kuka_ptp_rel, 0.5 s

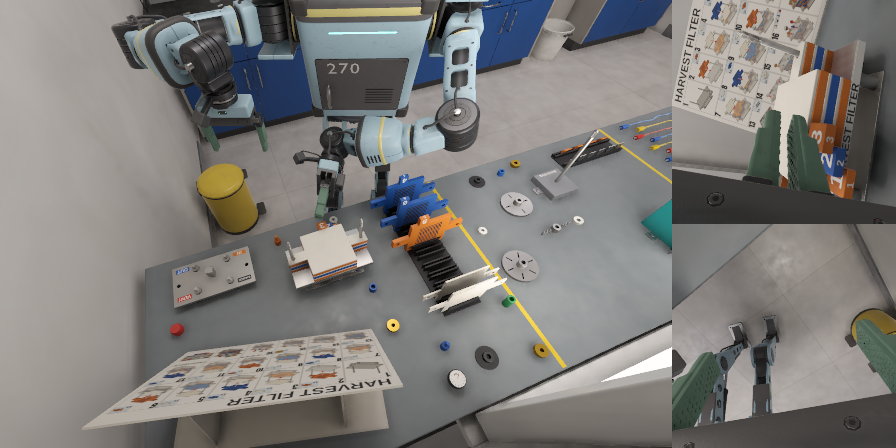R joints 117 61 -82 118 99 -100 58, 419 -290 240, 0 0 -100, 0 -100 0, 110. L joints 93 1 -107 97 -7 -90 22, 532 -96 124, 96 -14 -22, -24 -10 -97, 8. Torso joints 450. Base. Camera 986 -10 726, -57 -6 -82, -5 100 -4

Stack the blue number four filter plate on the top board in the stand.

L: PTP_REL {A1 3.36, A2 11.43, A3 13.75, A4 16.88, A5 21.01, A6 0.08, A7 -2.85}
L: GRIP(8.9)
